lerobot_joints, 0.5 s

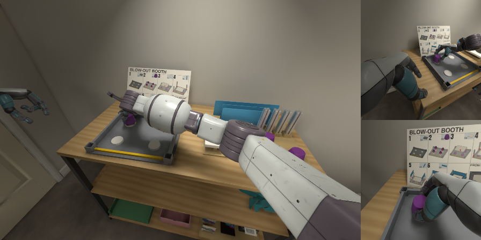R joints 99 9 -74 73 28 -66 105, 947 180 69, 25 49 -83, 89 -46 0, 50, tips 22 21 153, 30 89 154, 6 93 155. L joints 91 44 -15 49 85 -101 -22, 825 522 190, -28 -50 -82, -88 48 1, 25, tips 21 -26 154, 22 -90 155, 9 -54 93. Torso joints 406. Base. Head -9 36. Camera 233 -13 533, 80 -12 -59, -15 -99 0
{"right_j1.pos": 99.5, "right_j2.pos": 9.4, "right_j3.pos": -73.7, "right_j4.pos": 73.2, "right_j5.pos": 28.1, "right_j6.pos": -66.3, "right_j7.pos": 104.9, "right_grip.pos": 42, "right_thumb_x.pos": 21.5, "right_thumb_y.pos": 20.7, "right_thumb_z.pos": 153.4, "right_index_x.pos": 29.8, "right_index_y.pos": 89.4, "right_index_z.pos": 154.4, "right_middle_x.pos": 5.9, "right_middle_y.pos": 92.6, "right_middle_z.pos": 154.5, "left_j1.pos": 91.3, "left_j2.pos": 44.2, "left_j3.pos": -14.7, "left_j4.pos": 48.8, "left_j5.pos": 85.3, "left_j6.pos": -100.6, "left_j7.pos": -22.3, "left_grip.pos": 21, "left_thumb_x.pos": 21.2, "left_thumb_y.pos": -26.3, "left_thumb_z.pos": 153.6, "left_index_x.pos": 22.2, "left_index_y.pos": -89.6, "left_index_z.pos": 154.6, "left_middle_x.pos": 8.8, "left_middle_y.pos": -54.5, "left_middle_z.pos": 92.9, "t1.pos": 405.9, "forward.pos": 0.0, "left.pos": 0.0, "turn_left.pos": 0.0, "pan.pos": -8.6, "tilt.pos": 36.0}

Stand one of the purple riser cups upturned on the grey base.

{"right_j1.pos": 98.6, "right_j2.pos": 9.1, "right_j3.pos": -74.0, "right_j4.pos": 72.0, "right_j5.pos": 27.4, "right_j6.pos": -65.3, "right_j7.pos": 104.2, "right_grip.pos": 29, "right_thumb_x.pos": 22.5, "right_thumb_y.pos": 29.8, "right_thumb_z.pos": 152.5, "right_index_x.pos": 29.7, "right_index_y.pos": 84.5, "right_index_z.pos": 153.5, "right_middle_x.pos": 5.9, "right_middle_y.pos": 89.0, "right_middle_z.pos": 153.7, "left_j1.pos": 91.3, "left_j2.pos": 44.2, "left_j3.pos": -14.7, "left_j4.pos": 48.8, "left_j5.pos": 85.3, "left_j6.pos": -100.6, "left_j7.pos": -22.3, "left_grip.pos": 21, "left_thumb_x.pos": 21.0, "left_thumb_y.pos": -26.6, "left_thumb_z.pos": 153.7, "left_index_x.pos": 21.8, "left_index_y.pos": -89.6, "left_index_z.pos": 154.8, "left_middle_x.pos": 8.3, "left_middle_y.pos": -54.5, "left_middle_z.pos": 92.9, "t1.pos": 405.9, "forward.pos": 0.3, "left.pos": 0.1, "turn_left.pos": 0.0, "pan.pos": -8.7, "tilt.pos": 36.0}
